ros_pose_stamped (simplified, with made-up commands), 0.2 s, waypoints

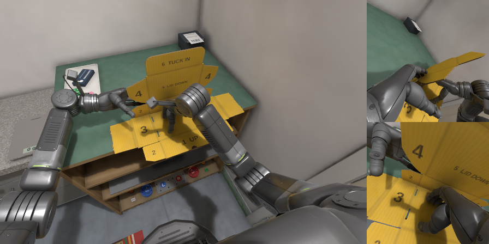R 482 -109 863, -4 24 -97, 99 -8 -7, 62, tips 15 8 124, 21 85 125, 4 85 125, -13 86 122, -27 88 110. L 520 -31 951, -62 -77 -15, -78 60 19, 96, tips 15 12 123, 21 -106 124, 4 -106 125, -12 -107 121, -28 -104 102. Base. Head -19 49. Camera 94 -32 1368, 58 -21 -79, -32 -95 1
right_pose: {position: {x: 0.4815, y: -0.1092, z: 0.8631}, orientation: {x: -0.734, y: -0.669, z: -0.065, w: 0.104}}
right_gripper: {position: 0.0620}
right_thumb: {thumb_x: 0.0151, thumb_y: 0.0084, thumb_z: 0.1244}
right_index: {index_x: 0.0211, index_y: 0.0854, index_z: 0.1255}
right_middle: {middle_x: 0.0038, middle_y: 0.0854, middle_z: 0.1252}
right_ring: {ring_x: -0.0127, ring_y: 0.0857, ring_z: 0.1216}
right_little: {little_x: -0.0270, little_y: 0.0879, little_z: 0.1096}
left_pose: {position: {x: 0.5195, y: -0.0308, z: 0.9509}, orientation: {x: 0.391, y: -0.648, z: 0.221, w: 0.615}}
left_gripper: {position: 0.0960}
left_thumb: {thumb_x: 0.0151, thumb_y: 0.0122, thumb_z: 0.1230}
left_index: {index_x: 0.0208, index_y: -0.1059, index_z: 0.1241}
left_middle: {middle_x: 0.0040, middle_y: -0.1059, middle_z: 0.1251}
left_ring: {ring_x: -0.0121, ring_y: -0.1067, ring_z: 0.1214}
left_little: {little_x: -0.0281, little_y: -0.1044, little_z: 0.1022}
base: {forward: 0.0000, left: 0.0000, turn_left: 0.000}
head: {pan: -0.330, tilt: 0.855}

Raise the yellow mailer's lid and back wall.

right_pose: {position: {x: 0.4792, y: -0.1096, z: 0.8532}, orientation: {x: -0.734, y: -0.666, z: -0.055, w: 0.118}}
right_gripper: {position: 0.0619}
right_thumb: {thumb_x: 0.0147, thumb_y: 0.0077, thumb_z: 0.1245}
right_index: {index_x: 0.0212, index_y: 0.0851, index_z: 0.1255}
right_middle: {middle_x: 0.0041, middle_y: 0.0857, middle_z: 0.1254}
right_ring: {ring_x: -0.0141, ring_y: 0.0876, ring_z: 0.1224}
right_little: {little_x: -0.0275, little_y: 0.0886, little_z: 0.1094}
left_pose: {position: {x: 0.5171, y: -0.0308, z: 0.9473}, orientation: {x: 0.389, y: -0.654, z: 0.218, w: 0.611}}
left_thumb: {thumb_x: 0.0151, thumb_y: 0.0120, thumb_z: 0.1231}
left_index: {index_x: 0.0211, index_y: -0.1056, index_z: 0.1242}
left_middle: {middle_x: 0.0033, middle_y: -0.1047, middle_z: 0.1254}
left_ring: {ring_x: -0.0129, ring_y: -0.1050, ring_z: 0.1220}
base: {forward: 0.0000, left: -0.0001, turn_left: 0.000}
head: {pan: -0.320, tilt: 0.852}
